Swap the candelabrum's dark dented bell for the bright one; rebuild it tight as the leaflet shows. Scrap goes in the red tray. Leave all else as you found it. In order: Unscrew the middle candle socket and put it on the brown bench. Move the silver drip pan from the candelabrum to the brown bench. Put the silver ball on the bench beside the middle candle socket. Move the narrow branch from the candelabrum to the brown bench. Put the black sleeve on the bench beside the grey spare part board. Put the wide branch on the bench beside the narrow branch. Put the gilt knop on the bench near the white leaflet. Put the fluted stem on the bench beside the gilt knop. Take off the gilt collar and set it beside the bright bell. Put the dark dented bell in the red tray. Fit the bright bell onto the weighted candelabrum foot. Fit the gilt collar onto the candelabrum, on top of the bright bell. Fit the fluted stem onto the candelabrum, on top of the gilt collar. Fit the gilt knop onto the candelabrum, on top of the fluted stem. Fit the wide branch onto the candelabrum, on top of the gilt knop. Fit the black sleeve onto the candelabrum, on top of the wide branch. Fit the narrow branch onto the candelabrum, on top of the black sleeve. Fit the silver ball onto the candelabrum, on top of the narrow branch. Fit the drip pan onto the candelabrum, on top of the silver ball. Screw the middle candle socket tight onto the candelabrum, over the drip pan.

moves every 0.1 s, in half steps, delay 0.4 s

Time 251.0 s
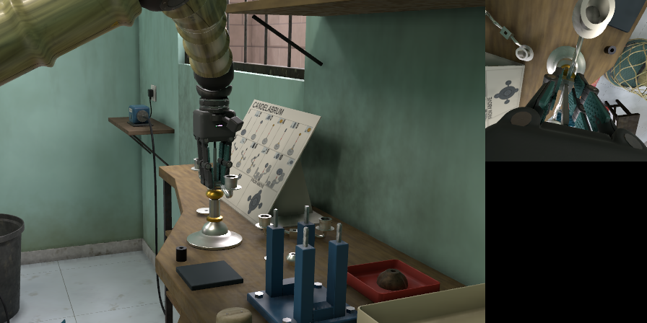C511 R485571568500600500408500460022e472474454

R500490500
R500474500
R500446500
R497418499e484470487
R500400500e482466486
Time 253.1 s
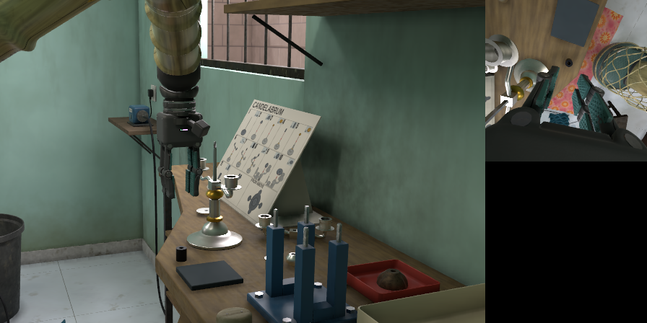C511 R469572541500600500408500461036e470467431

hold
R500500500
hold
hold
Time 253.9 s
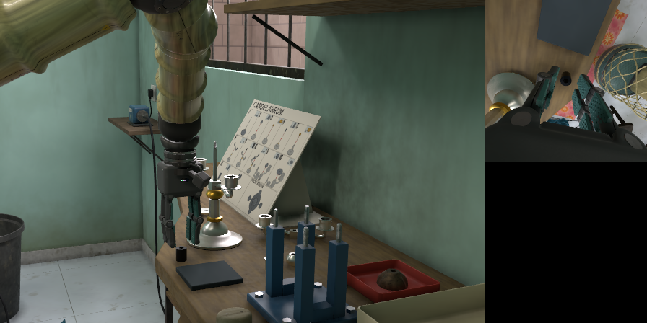C511 R470593538500600500408500461036e475476434

R500526500e508516505
R500512500
hold
R498500501500500500479
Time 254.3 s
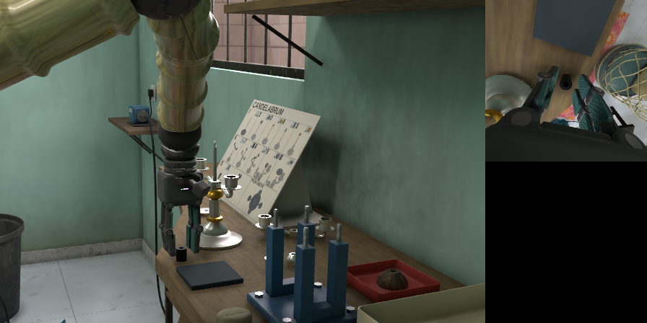C511 R470599538500600500408500461036e475477435

R498498501
hold
hold
hold
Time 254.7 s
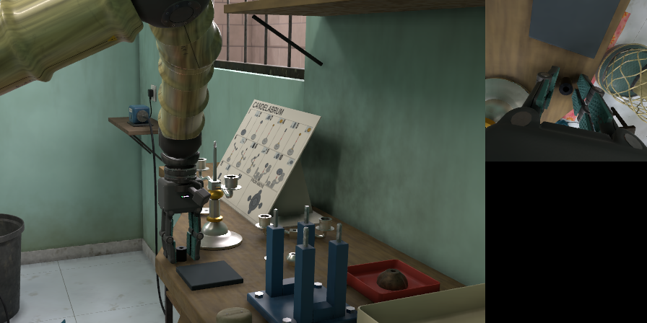C511 R470601538500600500408500461036e477479436

R500490500500500500495
R500476500
R501448504500494500500
R503418507500484500500e485472476
R508398514500474500500e485472476
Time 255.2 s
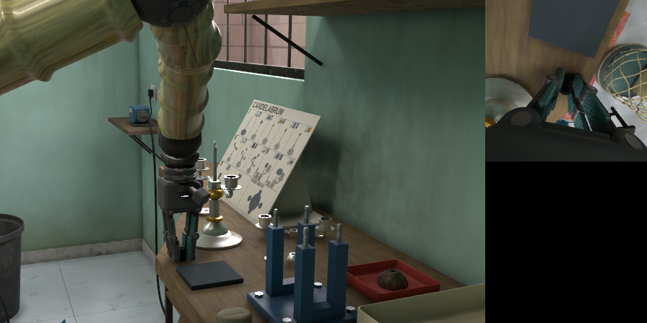C511 R470601538500600500408500461018e477479436

R512392521498468501500e485474484
R516398530498466501500e490480495
R519404538500464500500e491484505
R522408541500462500500e492486514
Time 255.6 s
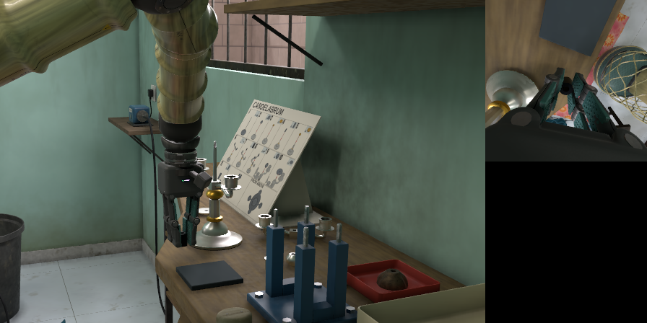C511 R470588539500600501412500453018e473473432

R523412543500460500500e495490521
R525414548500460500500e496492529
R529416555499462498500e496494540
R531420561499466498500e496496551
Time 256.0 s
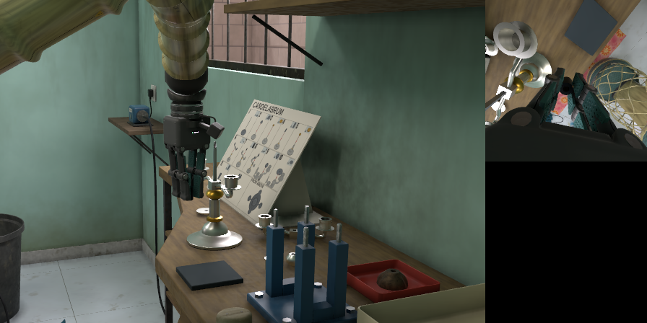C511 R474566546500600500427500432018e471469432

R534426566500470500500e497498559
R531450559500476500500
R522486541499486498500
R513504523501494497500
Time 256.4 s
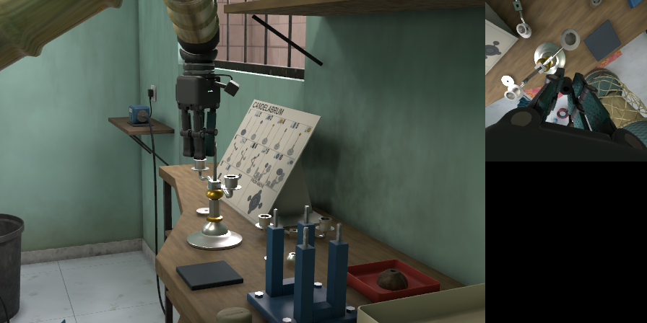C511 R480547557500600500449500414018e470468440

R505504509502498499500
hold
hold
hold
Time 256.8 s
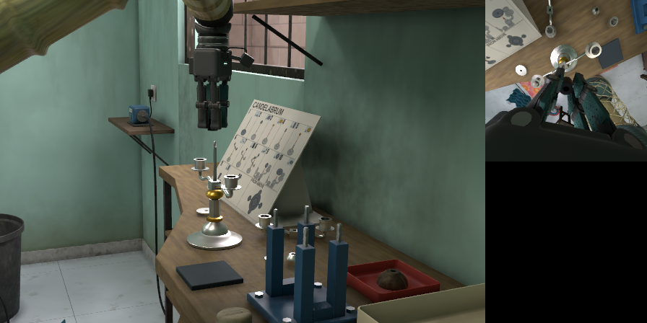C511 R484539567500600500462499407018e470468448

hold
R500516500
R500534500
R500538500
R500530500e509516501
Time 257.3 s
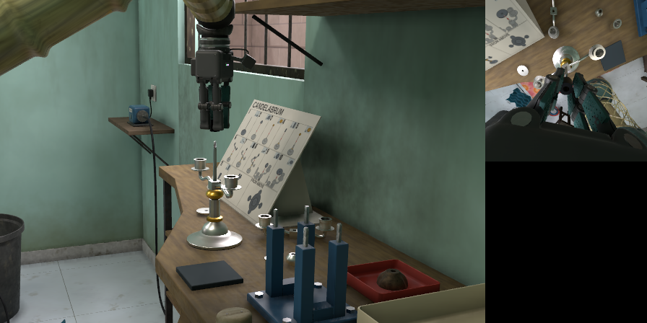C511 R485539568500600500463500407018e470469449

R500528500e509516501
R500530500e507514502
R500540500e508516503
R498550501e510520505
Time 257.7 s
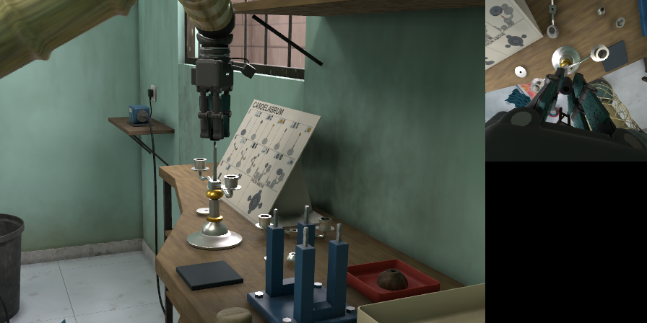C511 R485546568500600500463500407018e471472449

R498560501e513524506
R500564500e513526506
R500552500e510522505
R498534501e506514504
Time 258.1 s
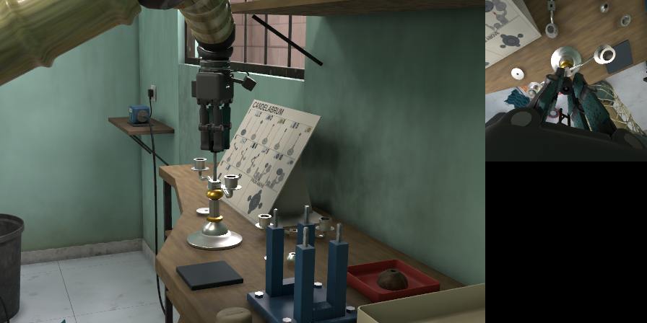C511 R485553568500600500463500407018e473475450

R498516501e503506503
Re503504501
hold
hold
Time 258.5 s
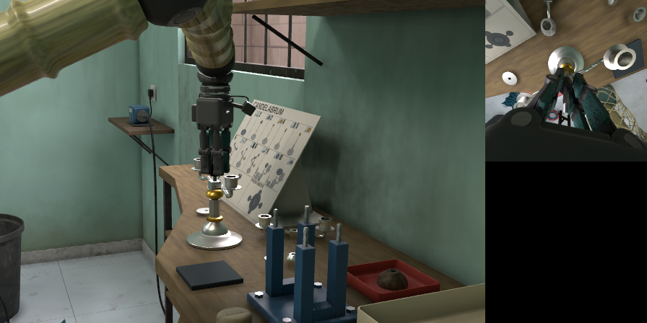C511 R485565568500600500463500407018e475479451

R500500500500500500518
hold
hold
R500500500
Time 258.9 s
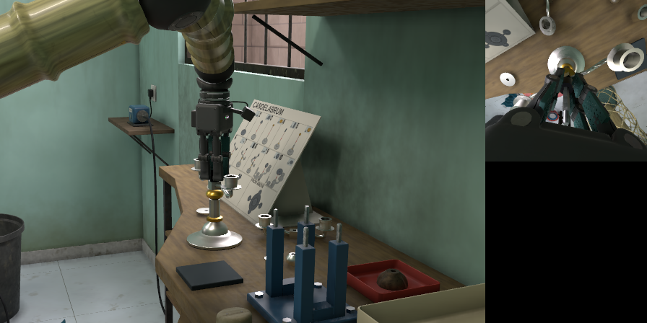C511 R485567568500600500463500407018e476480451

R500498500
R500486500
R500470500
R498446501
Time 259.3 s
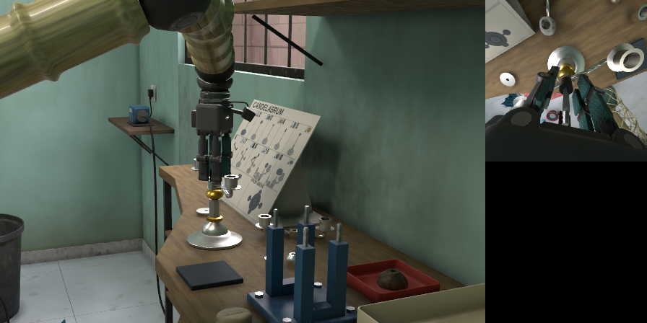C511 R485567568500600500463500407036e476480451

R498424501e486472492
R498412501e485470493
R500416496e484470491
R505432479498498501500e487472477
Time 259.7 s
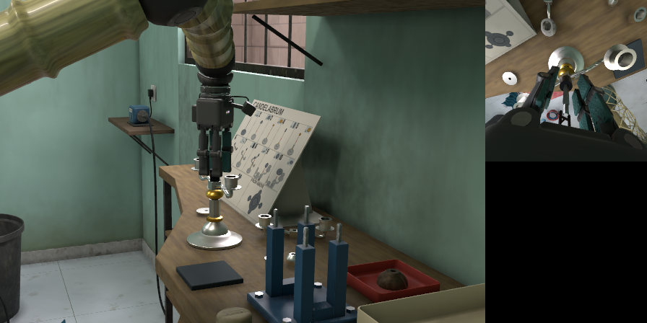C511 R486563568500600500463500407036e475479451

R511450455e493480458
R522474428500496500500e501494429
R527496408500494500500e505506412
R537516405500492500500e507516412
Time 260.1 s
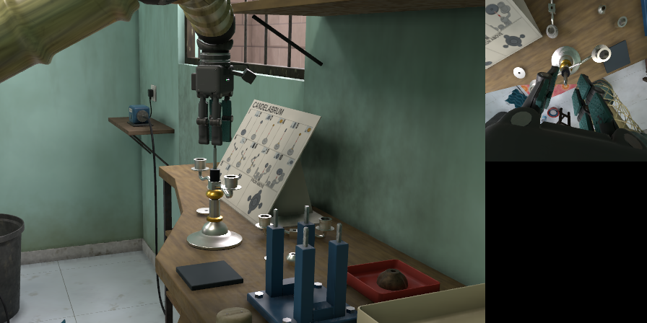C511 R486544566500600500463500407036e471471447

R542530414500492500500e509524422
R554546433498492501500e513534444
R565560456498492501503e517538472
R568568494498490501500e523542510
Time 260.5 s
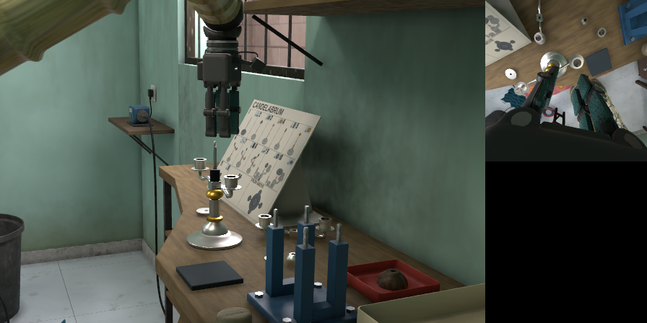C511 R491541551500600501466501406036e472470435

R568568528500490500500e524544542
R561564554499490498500e523542566
R557560566499490498500e521544580
R552556575499492498500e518544587
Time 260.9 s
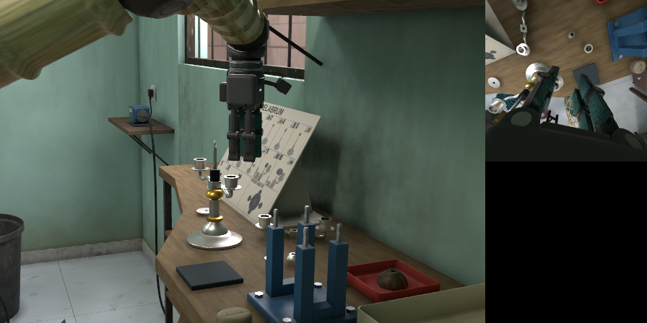C511 R504552539500600500473500404039e475477422

R549556578501492497500e514546589
R545554579501492497500e509544591
R543556580501492497500e506548594
R538562578501492497500e502552591
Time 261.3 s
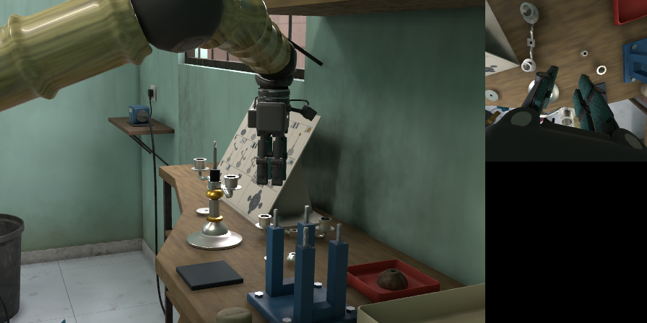C511 R517565550499600500480500402039e480487435

R532564569501494497500e501556581
R522554547
R510540526501498497500
R504520509
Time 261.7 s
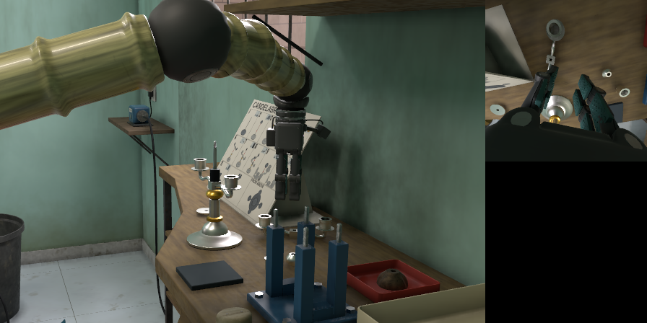C511 R527579569499600500486500401039e482500459

R500506504
hold
hold
R498512501
